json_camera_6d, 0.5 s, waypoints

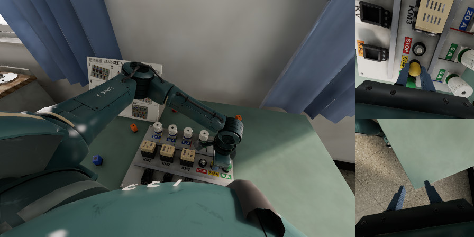R 521 276 262, -1 68 73, 42 -66 62, 50. L 150 178 525, 0 68 73, 22 -71 66, 28. Base. Head 25 47. Camera 550, 0 -68 -73
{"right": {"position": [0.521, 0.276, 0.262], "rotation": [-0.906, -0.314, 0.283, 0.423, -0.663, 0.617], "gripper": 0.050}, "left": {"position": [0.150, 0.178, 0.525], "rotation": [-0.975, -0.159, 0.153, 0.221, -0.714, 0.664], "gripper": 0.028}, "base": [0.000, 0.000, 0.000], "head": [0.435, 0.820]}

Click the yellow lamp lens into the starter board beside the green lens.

{"right": {"position": [0.521, 0.276, 0.262], "rotation": [-0.906, -0.314, 0.283, 0.423, -0.663, 0.618], "gripper": 0.050}, "left": {"position": [0.151, 0.184, 0.533], "rotation": [-0.975, -0.159, 0.152, 0.220, -0.716, 0.663], "gripper": 0.001}, "base": [0.000, 0.000, 0.000], "head": [0.435, 0.820]}
